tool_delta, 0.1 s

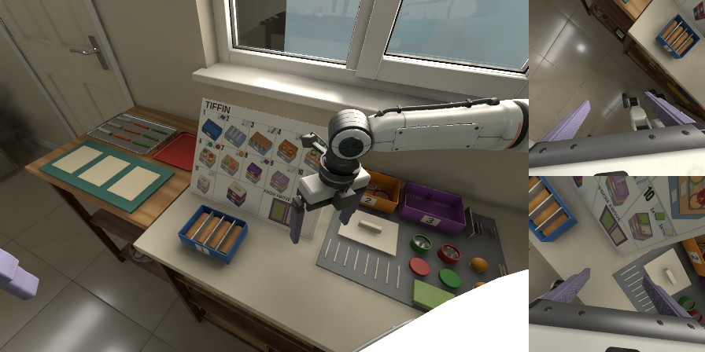R 130 468 312, -1 100 1, 93 1 38, 123. L -348 290 83, 0 100 0, 91 0 41, 128. Base. Head -24 44. Camera 585, 0 70 72, 100 0 0

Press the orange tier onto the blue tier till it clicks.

R491554498499500485500 L500500500500500500500 B500500500 E501500
